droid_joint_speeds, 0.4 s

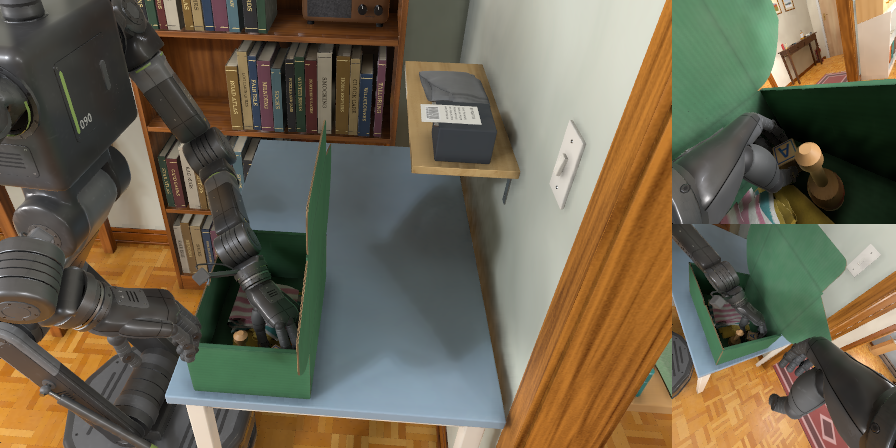R joints 43 106 -58 124 109 -38 -29, 315 -379 1035, 0 0 -100, 77 64 0, 44, tips 15 17 124, 21 76 125, 4 76 125, -13 77 121, -28 79 110. L joints 29 1 -68 76 0 -36 51, 420 -189 800, 11 -36 -92, -83 48 -29, 37, tips 16 -23 124, 21 -74 125, 5 -74 125, -12 -70 122, -28 -71 110. Torso joints 380. Base. Camera 616 -801 1623, -11 78 -62, 99 15 1

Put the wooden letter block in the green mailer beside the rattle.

[0.00, 0.00, 0.00, 0.00, 0.00, 0.00, 0.00, 0.54, 0.000, 0.000, 0.000, 0.000, 0.000, 0.000, 0.000, 0.000, 0.000, 0.000, 0.000, 0.000, 0.000, 0.000, 0.000, -0.01, -0.01, 0.00, -0.03, -0.01, 0.03, 0.00, 0.77, 0.000, 0.000, 0.000, 0.000, 0.000, 0.000, 0.000, 0.000, 0.000, 0.000, 0.000, 0.000, 0.000, 0.000, 0.000, 0.000, 0.000, 0.000, 0.000]
